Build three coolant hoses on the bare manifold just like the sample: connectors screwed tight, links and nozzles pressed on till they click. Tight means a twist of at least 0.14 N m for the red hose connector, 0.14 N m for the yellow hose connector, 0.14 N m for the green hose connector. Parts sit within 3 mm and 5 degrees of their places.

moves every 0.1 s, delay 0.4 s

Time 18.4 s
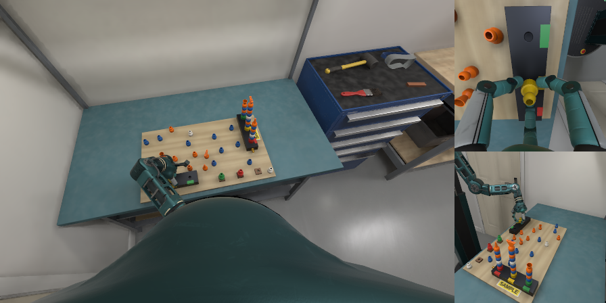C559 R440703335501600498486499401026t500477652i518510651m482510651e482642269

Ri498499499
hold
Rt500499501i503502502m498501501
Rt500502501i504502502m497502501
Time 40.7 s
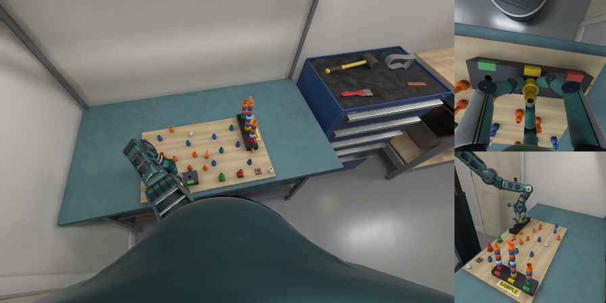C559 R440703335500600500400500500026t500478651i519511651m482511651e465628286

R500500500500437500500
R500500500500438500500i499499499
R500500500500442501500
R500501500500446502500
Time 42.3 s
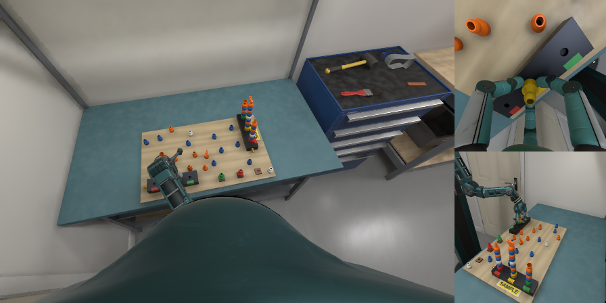C559 R440703336500600500541500409028t500478652i520511651m481511652e487644267

R500500499499541500500t500514493
R500500499499553499500t500516491i479488487m522487486
R500500499500560499500t500519490i476486484m525485483
R500500499500562499500t500521488i473484481m528483480
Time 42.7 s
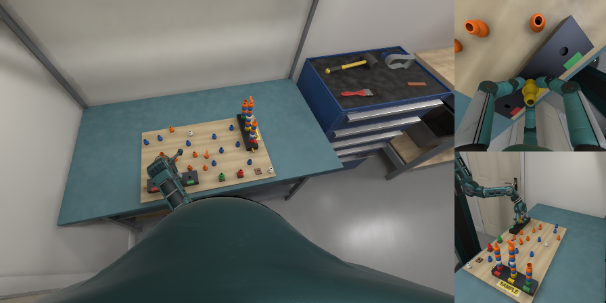C559 R440703335500600500534500406022t500481651i516509651m483510651e486643267

R500499499500563499500m528483480
R500499500500563499500i473484481m528483480
R500499500500562499500i473484481m528483480
R500499500499562500500
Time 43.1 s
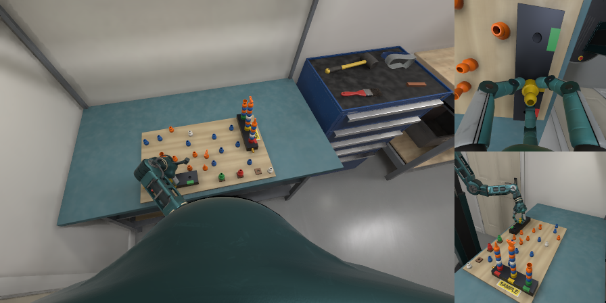C559 R440703335499600500460499408022t500481651i516509651m483510651e477639273

R500499500499562500500
R500499500499545499500
R500498500500521499500
R500498500500505500500t500520489m527483480
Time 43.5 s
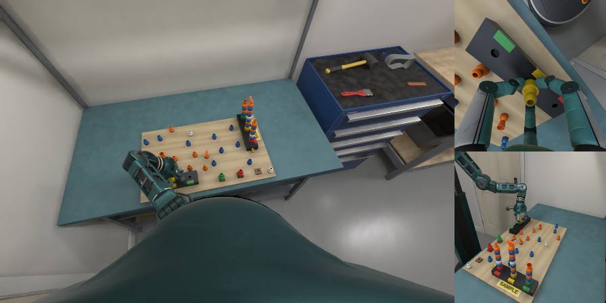C559 R440703335500600501404500473021t500481650i516509650m484510651e466629285

Rt500514493i480487488m520487487
Rt500512494i483489490m518488489
Rt500506498i492495496m508494496
R500499500500499500500t500500499i499500500m501500500
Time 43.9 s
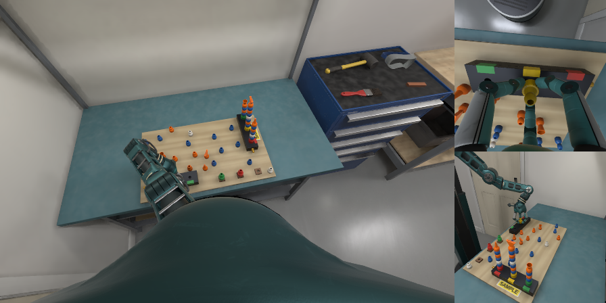C559 R440703335500600500403500524021t500481650i516510650m484510651e463623292

R500499500500498500500t500499500i501500500m499500500
R500499500500497500500i501500500m499501500
R500500500500481500500
R499501500500459500500t500500499
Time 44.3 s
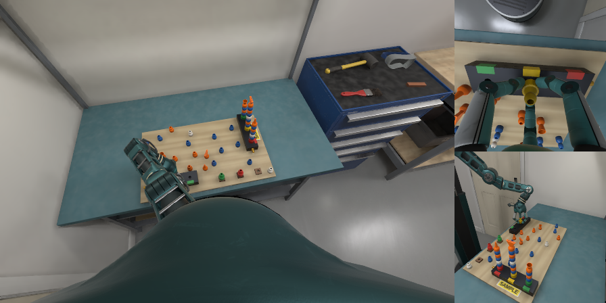C559 R440703335500600500403500524024t500480651i518510651m483510651e463623292

R500501499500443500500i499499499
R501500499500439500500
R501500499500438500500
R501500500501438500500
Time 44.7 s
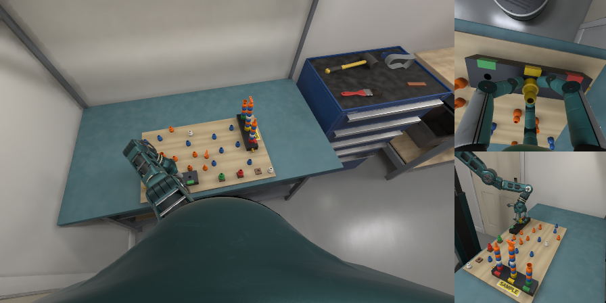C559 R440703335500600499401500486027t500478651i519511651m481511651e465627288

R501500500501438501500t500501500
R501500499500438501500
R501500499500440500500t500501500
R500501500501443500500
